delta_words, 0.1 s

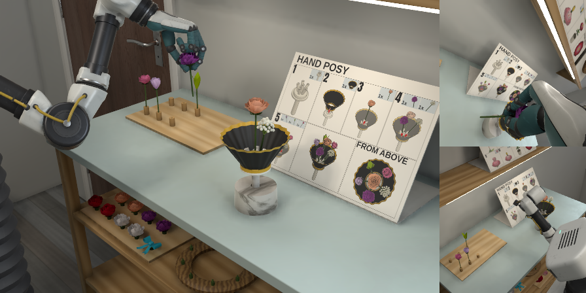R -88 402 1253, 22 96 -18, 96 -19 20, 0, tips 15 38 124, 23 49 125, 6 56 125, -10 40 63, -22 39 57. Base. Camera 702, -2 44 90, 100 5 0

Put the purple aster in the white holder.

R right 16 up 10 near 45 tipaway 1 cw 10 tipright 1t501502499i501499500m500499500r500500501l500500500 B500500500
